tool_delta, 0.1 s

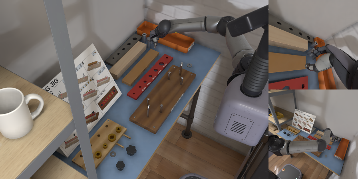R 110 1023 1266, 0 100 0, -32 0 95, 25, tips 12 21 105, 20 58 105, 5 58 106, -8 34 55. Base. Camera 1113, 0 74 67, 100 0 0

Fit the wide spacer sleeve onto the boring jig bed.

R500499499500500500499t500500500i500500500m500500500r500500500 B513447495
